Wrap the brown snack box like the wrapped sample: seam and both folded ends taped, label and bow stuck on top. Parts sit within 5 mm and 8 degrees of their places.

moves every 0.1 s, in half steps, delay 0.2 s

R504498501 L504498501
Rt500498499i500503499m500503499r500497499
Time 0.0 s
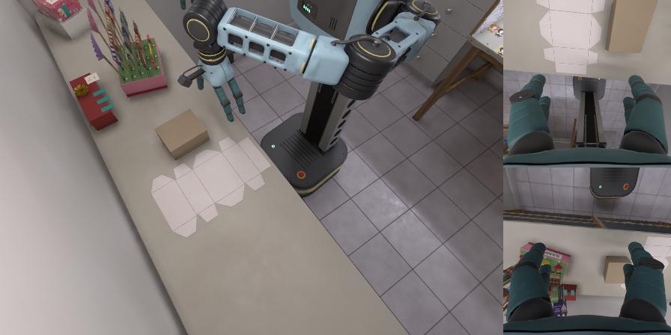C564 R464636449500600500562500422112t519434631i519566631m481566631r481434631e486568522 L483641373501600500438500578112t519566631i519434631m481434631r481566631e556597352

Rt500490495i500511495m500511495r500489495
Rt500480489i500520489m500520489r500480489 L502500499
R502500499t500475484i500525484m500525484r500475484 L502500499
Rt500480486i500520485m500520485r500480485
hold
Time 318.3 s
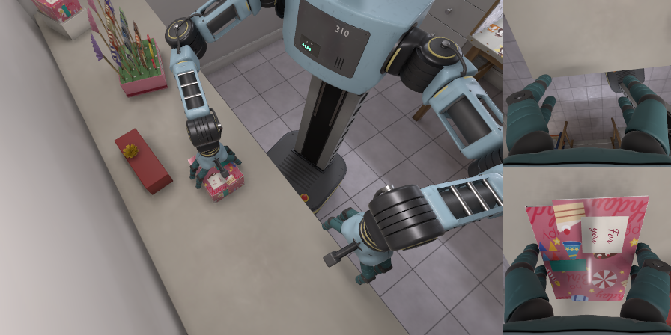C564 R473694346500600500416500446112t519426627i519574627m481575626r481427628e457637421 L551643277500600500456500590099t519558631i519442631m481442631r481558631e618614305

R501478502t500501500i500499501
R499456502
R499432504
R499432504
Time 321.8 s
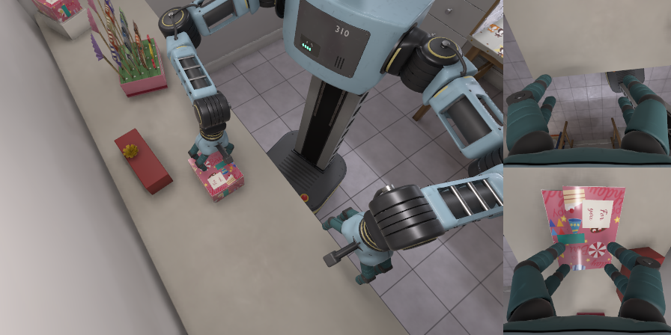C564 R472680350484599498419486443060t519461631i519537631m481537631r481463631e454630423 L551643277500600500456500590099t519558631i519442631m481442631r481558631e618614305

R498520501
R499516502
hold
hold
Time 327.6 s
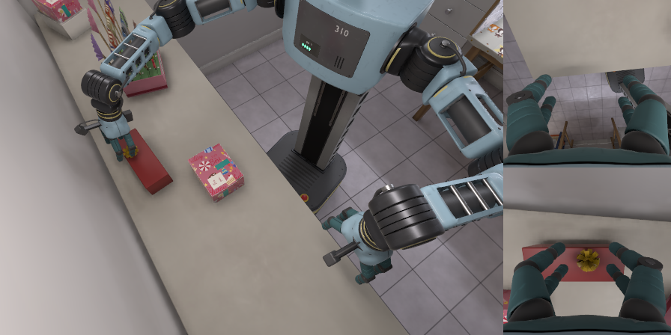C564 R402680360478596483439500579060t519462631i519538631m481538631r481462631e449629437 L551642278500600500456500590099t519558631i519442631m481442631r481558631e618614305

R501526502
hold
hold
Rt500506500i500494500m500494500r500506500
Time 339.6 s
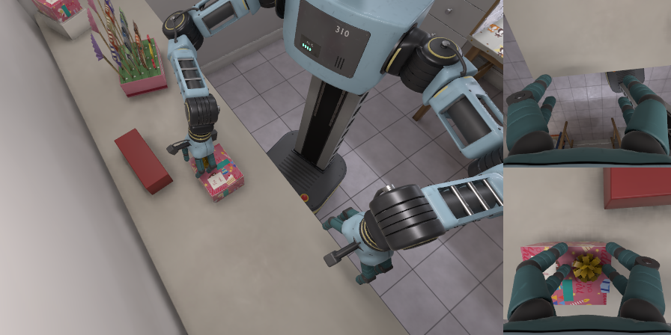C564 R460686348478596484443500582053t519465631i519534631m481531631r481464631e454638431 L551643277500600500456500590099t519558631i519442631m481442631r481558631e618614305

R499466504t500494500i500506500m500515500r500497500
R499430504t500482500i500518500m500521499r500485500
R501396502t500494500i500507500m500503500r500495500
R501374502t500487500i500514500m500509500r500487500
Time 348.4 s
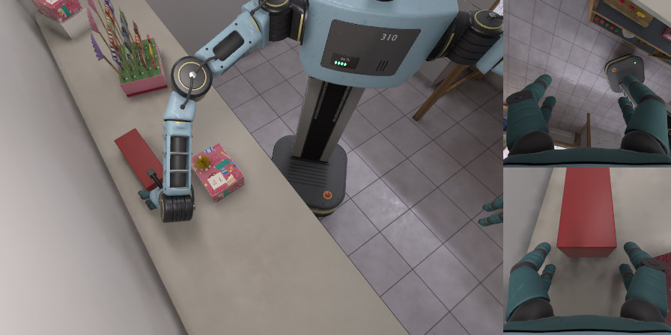C564 R431698334454571554578503563102t519441632i519560632m481559631r481441631e467624372 L637642285500600500416500555099t519558631i519442631m481442631r481558631e681614343

hold
hold
Rt500504500i500495500m500494500r500505500
Rt500510500i500489500m500488500r500511500
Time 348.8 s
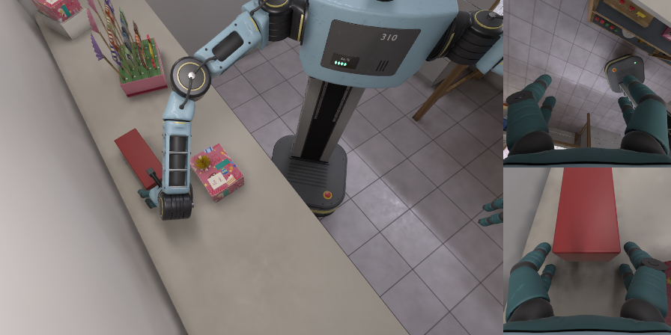C564 R430700336454571554578503563102t519441632i519560632m481559631r481441631e467625373 L637642285500600500416500555099t519558631i519442631m481442631r481558631e681614343

R501498502r500511500
Rt500509499i500490499m500489499r500511499
Rt500510499i500490499m500489499r500511499
Rt500510500i500489500m500488500r500511500
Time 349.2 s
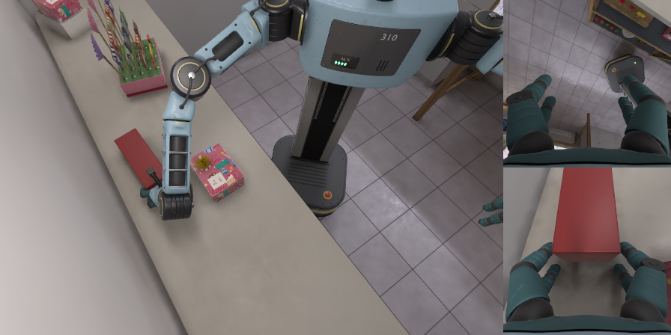C564 R430700336454571554578503563084t519450632i519550632m481549631r481451631e467625373 L637643285500600500416500555099t519558631i519442631m481442631r481558631e681614343

Rt500498500i500501500m500488500r500512500
Rt500512500i500479499m500482499r500518499
Rt500527496i500458492m500465491r500535491
Rt500539491i500444481m500455481r500545481
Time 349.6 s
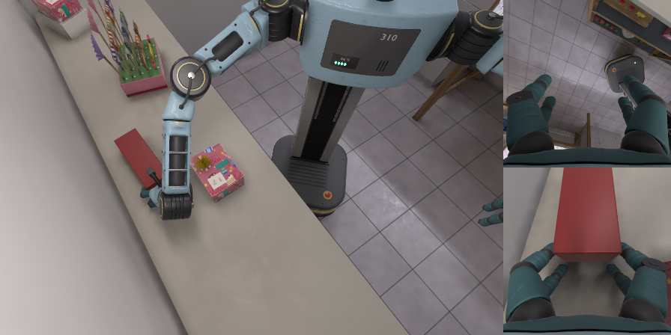C564 R430700336454571554578503563078t519453631i519547631m481536631r481463631e467625373 L637642285500600500416500555099t519558631i519442631m481442631r481558631e681614343

Rm500465484r500535484
Rt500543488i500440476m500477487r500523487
Rt500541489i500442478m500486493r500514493
R503498503498500499500t500539490i500444480m500488494r500512494
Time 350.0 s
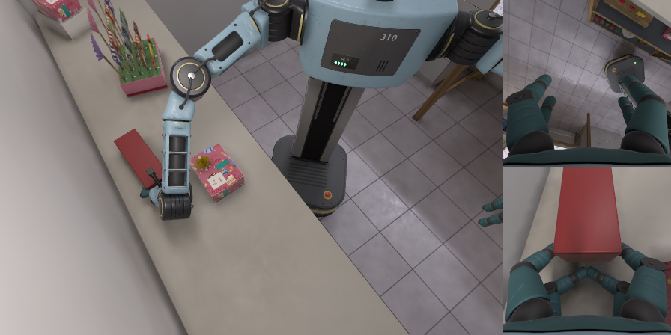C564 R430700336454571554578502563073t519456631i519545631m481505623r481494623e467625373 L637643285500600500416500555099t519558631i519442631m481442631r481558631e681614343

Rt500537491i500446482m500490495r500510495
Rt500534492i500449484m500493496r500508496
R501498502t500533493i500451486m500495497r500506497
R496496507t500531495i500454488m500497499r500503499
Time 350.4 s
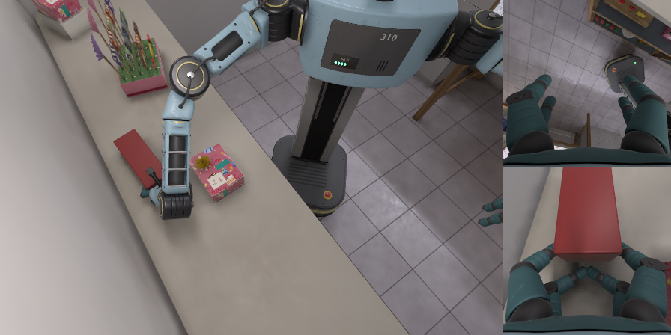C564 R430700336454571553577502563073t518457631i519545631m481505624r481494624e466625373 L637642285500600500416500555099t519558631i519442631m481442631r481558631e681614343

R489494517t500530495i500456489m500498499r500502499
R479492527t500529496i500457490m500499500r500501500
R470492539t501528496
R461494547i500458491m500499500r500501500
R457494552t501527496m500499500
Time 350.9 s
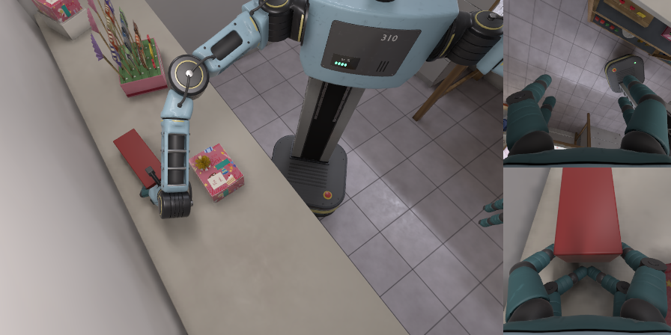C564 R429700337454571553577502563073t518457630i519546631m481506624r481493624e465624375 L637643285500600500416500555099t519558631i519442631m481442631r481558631e681614343

R454496557502502501500
R450496564i499459492m500500499r500500499
R443496571t500526497i499460492
R435496577499502502500i499460492m500501500r500499500
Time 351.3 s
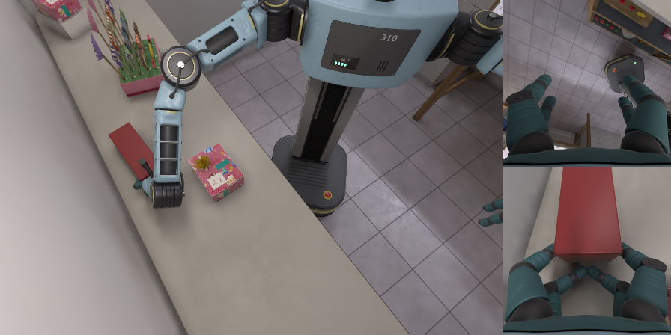C564 R423700344455572553578502563073t518456630i519546631m481507625r481493625e461622380 L637642285500600500416500555099t519558631i519442631m481442631r481558631e681614343

R431496584500502500500t501527496i499458491m500499500r500501500
R425496590t501530495i499455489m500496498r500505498
R422496594500502500500i499454489m500494498
R419494597i499454489m500495498
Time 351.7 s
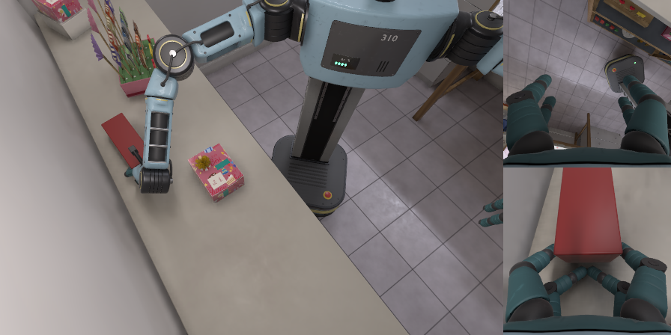C564 R414700354455571554578503562073t518457630i519546631m481507625r481492625e456621389 L637643285500600500416500555099t519558631i519442631m481442631r481558631e681614343

R421494597i499455489m500497498r500503498
R421494596501502502500t500529496i499456490m500498499r500502499
R424494592t500528496i499458491m500499500r500501500
R425496590501502502500
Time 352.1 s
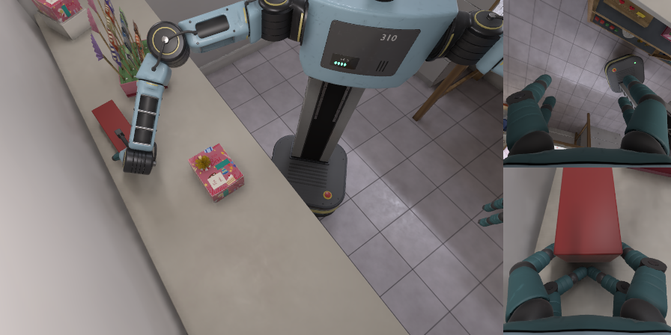C564 R401700368456572554579502561073t518457630i519546631m481506624r481493624e452621400 L637643285500600500416500555099t519558631i519442631m481442631r481558631e681614343

R431496586
R436496581500502500500
R443494573t501527496i499459491m500500499r500501499
R446494568t501526497i499459492r500500499
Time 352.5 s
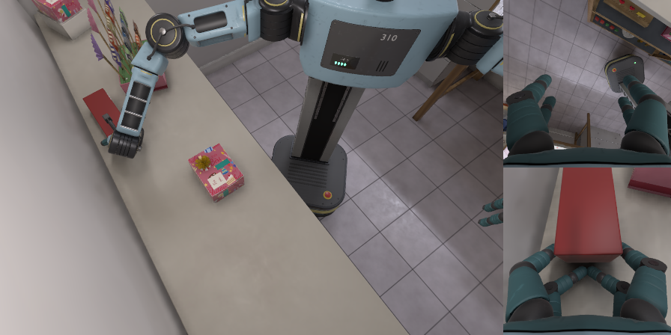C564 R390700382456571555580502561073t518457630i519546631m481507625r481493625e451621407 L637643285500600500416500555099t519558631i519442631m481442631r481558631e681614343

R453494559501502502500i499460492m500501500
R459494553i498459492m500499500
R463496547t500529496i498456490m500496499r500503499
R468498543t500530495i498455489m500495498r500505498
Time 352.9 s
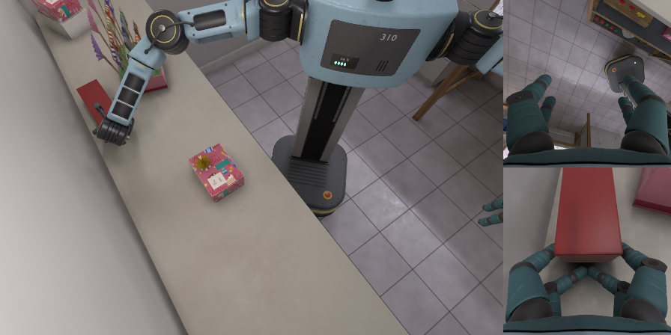C564 R381700392457572555580502560073t518457630i519546631m481507625r481492625e450622410 L637642285500600500416500555099t519558631i519442631m481442631r481558631e681614343

R475500536i498455489
Rt501529495i498456489m500497498r500503499
Rt501528496i498456490m500498499r500502500
Rt501527496i498457491m500499499r500501500
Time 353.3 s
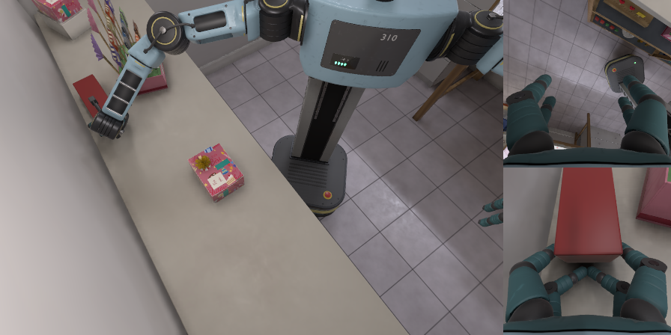C564 R376700398457571555580502559073t518457630i519546631m481506625r481493624e450623411 L637643285500600500416500555099t519558631i519442631m481442631r481558631e681614343

Rt501526496i498459491m500501500r500501500
R497498510t500526497i498459492r500499500
Rt500519498i498469496
Rt500507500i499489500r500499500
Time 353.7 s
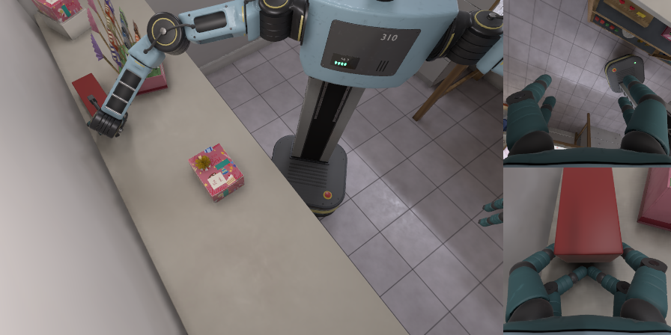C564 R375700399457571556580502560073t518457630i519546631m481507625r481493625e450623410 L637643285500600500416500555099t519558631i519442631m481442631r481558631e681614343

Rt500499500i500501500
Rt500497500i500503500m500503500r500498500
Rt500495500i500505500m500505501r500495501
Rt500484500i500516500m500532506r500468506
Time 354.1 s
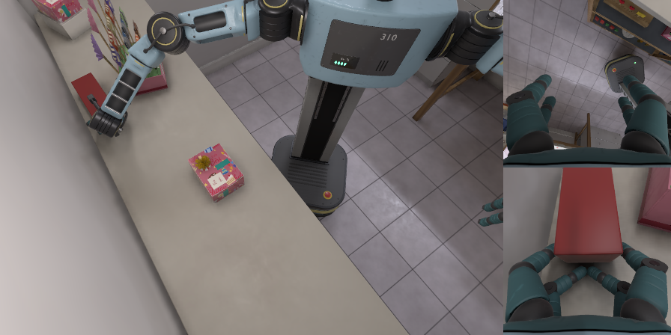C564 R375700400457571556580502560076t518456630i519548631m481507625r481492625e450623411 L637642285500600500416500555099t519558631i519442631m481442631r481558631e681614343

Rt500481500i500518500m500543507r500458507
Rt500489501i500511500m500540505r500461505
Rt501501501i500501500r500475501
Rt501507501i500493500m500512499r500487499
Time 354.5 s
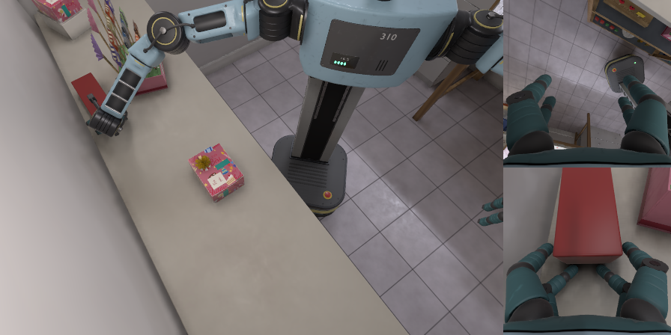C564 R374700400457571556580502559103t518441631i519560631m481529631r481470631e450623411 L637642285500600500416500555099t519558631i519442631m481442631r481558631e681614343

Ri500492500m500506499
Rr500497499
hold
hold
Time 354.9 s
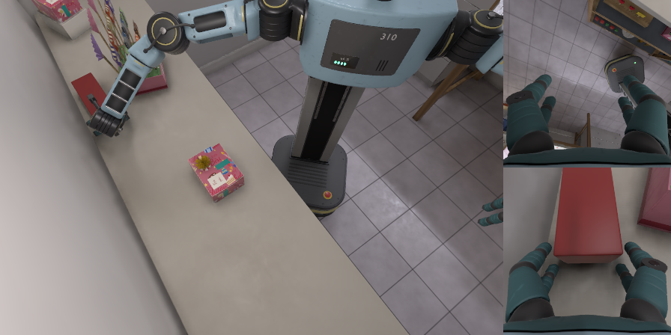C564 R374700400457571556580502560099t519443632i519559631m481554632r481446632e450623411 L637642285500600500416500555099t519558631i519442631m481442631r481558631e681614343

R504496499
R513488491500498500500
R523476480500496500500
R533458466
R537440459
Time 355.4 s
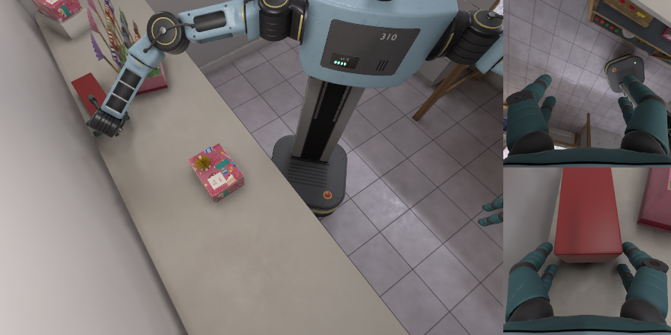C564 R375700399457571556580502560096t519444632i519556631m481556631r481444631e450623411 L637642285500600500416500555099t519558631i519442631m481442631r481558631e681614343

R536420456
R535406458500500500500
R546402457
R559406455
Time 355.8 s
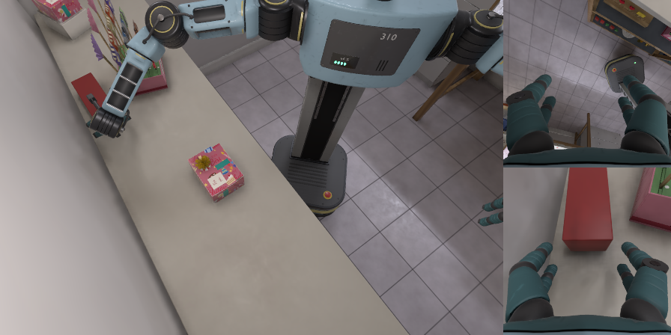C564 R380692393456571555579502561096t519444632i519556631m481556631r481444631e450620415 L637642285500600500416500555099t519558631i519442631m481442631r481558631e681614343

R570410454
R572418455
R553440468
R530466482
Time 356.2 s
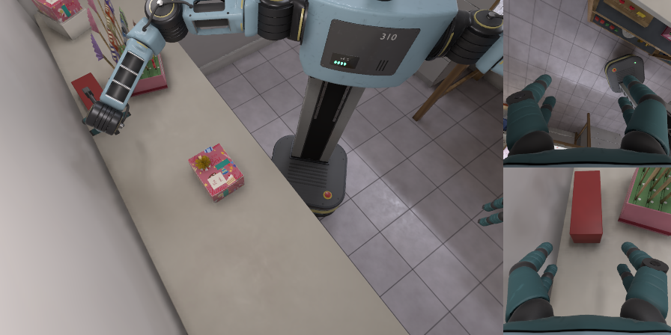C564 R388677385455571554579503562096t519444632i519556631m481556631r481444631e450617420 L637642285500600500416500555099t519558631i519442631m481442631r481558631e681614343

hold
hold
hold
hold
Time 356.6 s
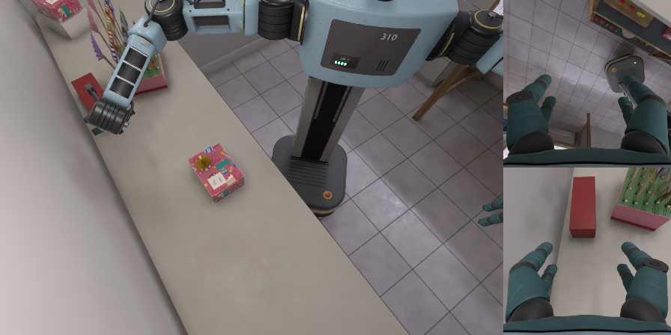C564 R395669381455571554579503561096t519444632i519556631m481556631r481444631e450617420 L637643285500600500416500555099t519558631i519442631m481442631r481558631e681614343

hold
hold
R504498501
hold
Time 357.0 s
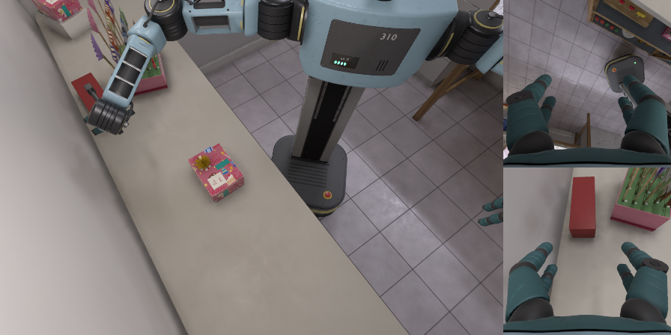C564 R395669381456571555579502561096t519444632i519556631m481556631r481444631e450617420 L637642285500600500416500555099t519558631i519442631m481442631r481558631e681614343

hold
hold
hold
hold
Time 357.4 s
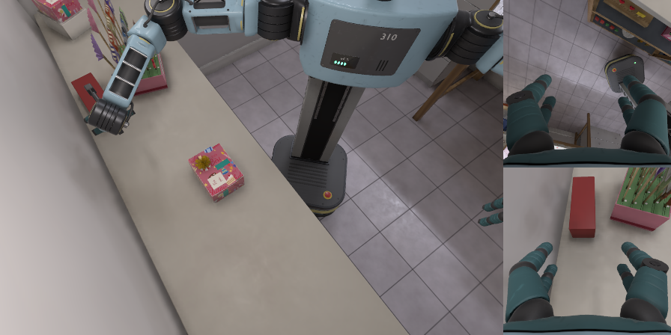C564 R395669381456571555579502561096t519444632i519556631m481556631r481444631e450617420 L637642285500600500416500555099t519558631i519442631m481442631r481558631e681614343

done
